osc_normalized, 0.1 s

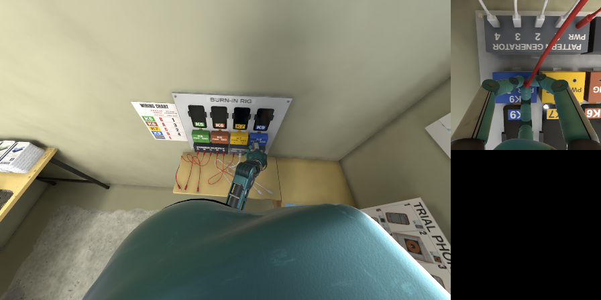R 398 -378 209, 79 -49 -37, 62 63 47, 6, tips 0 -12 151, 11 6 151, -7 4 148. Base. Head -30 57. Camera 91 -35 855, 47 -27 -84, -49 -87 0

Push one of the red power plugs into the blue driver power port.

[0.001, 0.003, 0.001, 0.000, 0.000, 0.000, 0.90, 0.000, 0.000, 0.000, 0.000, 0.000, 0.000, 0.000, 0.000, 0.000, 0.000, 0.000, 0.000, 0.000, 0.000]
